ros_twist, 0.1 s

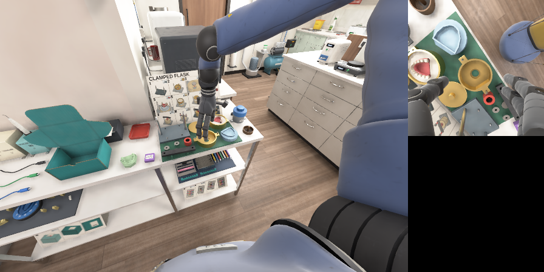R 622 -187 113, 0 -1 -100, -80 60 0, 117, tips 0 -71 177, 15 69 178, -15 69 178. Camera 134 -28 559, 68 -19 -71, -28 -96 0

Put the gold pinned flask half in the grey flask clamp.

twist: {linear: {x: 0.000, y: 0.001, z: -0.088}, angular: {x: 0.00, y: 0.00, z: 0.00}}
gripper: {position: 0.118}
thumb: {thumb_x: 0.000, thumb_y: 0.000, thumb_z: 0.000}
index: {index_x: 0.000, index_y: 0.000, index_z: 0.000}
middle: {middle_x: 0.000, middle_y: 0.000, middle_z: 0.000}
